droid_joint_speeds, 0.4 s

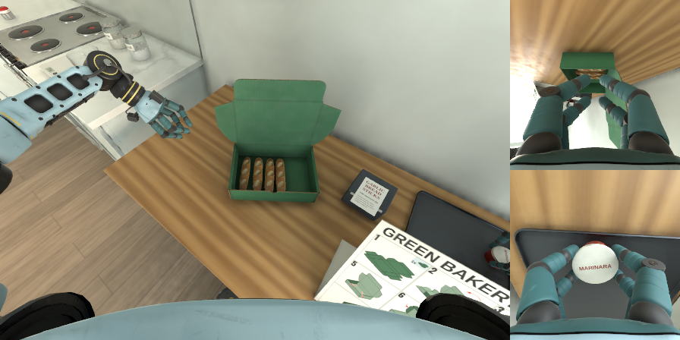R joints 55 93 -103 61 -60 51 -11, 239 -699 31, 0 0 -100, -85 53 0, 42, tips 19 -29 131, 19 29 131, -19 29 131, -19 -28 131. L joints 80 49 -85 67 -57 76 10, 562 215 211, -3 -61 -79, 100 -4 0, 11, tips 19 14 131, 19 -14 131, -19 -14 131, -19 13 131. Torso joints 796. Base. Head 0 56. Camera 124 -2 644, 56 0 -83, 0 -100 0

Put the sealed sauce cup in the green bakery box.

[0.06, 0.18, 0.16, 0.18, -0.21, 0.16, 0.11, 0.76, 0.000, 0.000, 0.000, 0.000, 0.000, 0.000, 0.000, 0.000, 0.000, 0.000, 0.000, 0.000, 0.00, 0.00, 0.00, 0.00, 0.00, 0.00, 0.00, 0.90, 0.000, 0.000, 0.000, 0.000, 0.000, 0.000, 0.000, 0.000, 0.000, 0.000, 0.000, 0.000, 0.000, 0.000, 0.000, 0.000, 0.00, 0.00]
